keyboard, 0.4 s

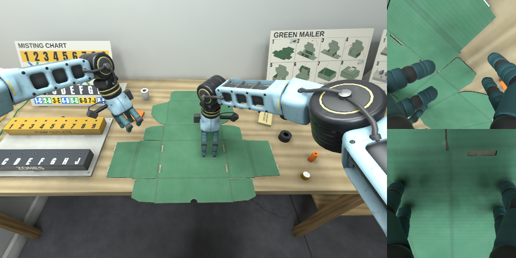R 55 544 435, 0 100 2, 0 2 -100, 112, tips 19 -66 131, 19 67 131, -19 66 131, -19 -65 131. L -207 477 428, 22 97 -12, -65 24 72, 61, tips 19 52 132, 19 -24 110, -19 -24 110, -19 51 132. Base. Head 0 48. Camera 560, 0 75 66, 100 0 0

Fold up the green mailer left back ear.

R> f7 s1 L> d10 f5 w16 k3 q16 l3 x19 thumb 0 -19 -17 ring 0 -19 -17
